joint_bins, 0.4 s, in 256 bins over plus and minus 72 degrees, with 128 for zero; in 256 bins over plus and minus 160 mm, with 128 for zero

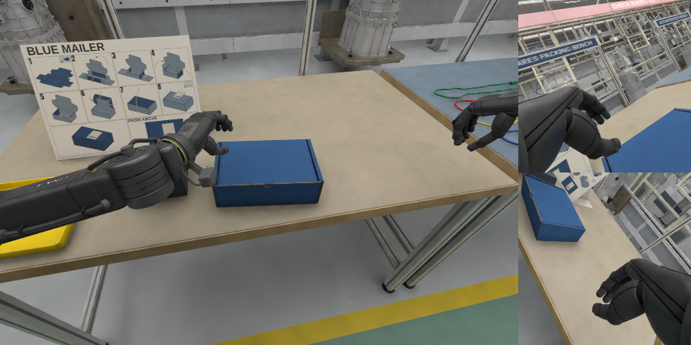R joints 103 80 -86 95 106 -70 -20, 504 -396 184, 1 1 -100, 82 57 1, 9, tips 13 29 104, 17 50 105, 4 50 105, -11 51 102, -23 52 92. L joints 68 52 -71 131 11 -57 86, 536 67 170, 56 -41 -72, -76 9 -64, 31, tips 13 -18 104, 17 -61 105, 3 -61 105, -11 -61 102, -23 -63 92. Torso joints 599. Base. Head 0 45. Camera 136 -2 471, 71 0 -71, 0 -100 0

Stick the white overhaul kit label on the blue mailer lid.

128 128 128 128 128 128 128 28 128 128 128 128 128 128 128 128 128 128 128 128 128 128 128 128 128 128 128 128 128 128 98 128 128 128 128 128 128 128 128 128 128 128 128 128 128 128 128 111 126 146 128 128
